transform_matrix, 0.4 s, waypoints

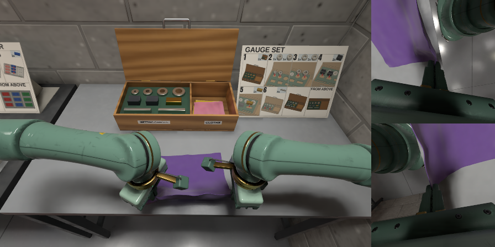R 283 -132 121, -1 -1 -100, 100 -3 -1, 2. L 283 90 122, 0 0 -100, -89 46 0, 2. Base. Head 0 50. Camera 126 0 603, 64 0 -77, 0 -100 0
right matrix: 0.028 1.000 -0.008 0.283 1.000 -0.029 -0.010 -0.132 -0.010 -0.008 -1.000 0.121; gripper: 0.002
left matrix: -0.457 -0.889 0.002 0.283 -0.889 0.457 0.002 0.090 -0.003 0.000 -1.000 0.122; gripper: 0.002
base: 0.000 0.000 0.000
head: -0.002 0.872

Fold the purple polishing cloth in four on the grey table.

right matrix: 0.028 1.000 -0.009 0.274 1.000 -0.028 -0.011 -0.133 -0.011 -0.008 -1.000 0.114; gripper: 0.000
left matrix: -0.432 -0.902 0.001 0.274 -0.902 0.432 0.003 0.089 -0.003 0.000 -1.000 0.116; gripper: 0.000
base: 0.000 0.000 0.001
